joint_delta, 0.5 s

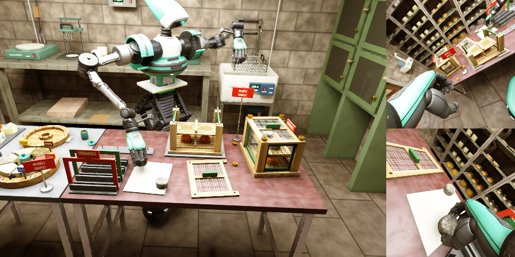R joints 57 88 -85 100 49 -31 53, 444 -485 60, 0 0 -100, 97 -25 0, 48, tips 15 14 124, 21 77 125, 4 76 125, -12 71 122, -28 90 109. L joints 115 104 -82 132 110 -79 -5, 323 306 384, 0 0 -100, -79 61 0, 32, tips 15 -24 124, 21 -70 125, 4 -70 125, -13 -71 122, -28 -73 109. Torso joints 322. Base. Camera 1325 -1009 766, -63 61 -47, 68 73 3

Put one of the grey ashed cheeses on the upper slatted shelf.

R554551583696522311543485t501511498i500493500m500497499r500500500l500500500 Lt500500500i500499500m500500500r500500500l500501500 B500500500
